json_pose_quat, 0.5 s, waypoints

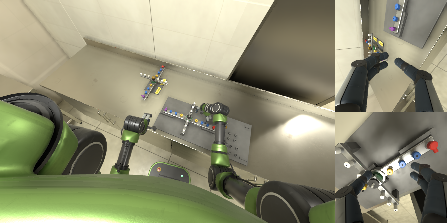R 543 -128 121, 4 2 -100, -63 -78 -4, 85, tips 0 -52 146, 12 50 147, -12 50 147. L 394 220 212, 77 0 -64, -64 0 -77, 13, tips 0 16 145, 12 -14 146, -12 -14 146. Base. Camera 95 16 941, 46 12 -88, 24 -97 0
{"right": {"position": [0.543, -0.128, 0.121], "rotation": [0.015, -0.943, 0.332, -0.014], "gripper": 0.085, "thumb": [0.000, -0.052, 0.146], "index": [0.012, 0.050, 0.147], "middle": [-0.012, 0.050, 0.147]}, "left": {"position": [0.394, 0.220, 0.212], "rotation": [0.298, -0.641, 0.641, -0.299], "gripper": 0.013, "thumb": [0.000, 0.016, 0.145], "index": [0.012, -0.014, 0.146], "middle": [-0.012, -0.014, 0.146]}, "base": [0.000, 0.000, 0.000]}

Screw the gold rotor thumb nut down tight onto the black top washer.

{"right": {"position": [0.547, -0.254, 0.086], "rotation": [-0.007, -0.953, 0.302, -0.002], "gripper": 0.042, "thumb": [0.000, -0.029, 0.146], "index": [0.012, 0.028, 0.147], "middle": [-0.012, 0.027, 0.147]}, "left": {"index": [0.012, -0.015, 0.147], "middle": [-0.012, -0.015, 0.147]}, "base": [0.000, 0.000, -0.001]}
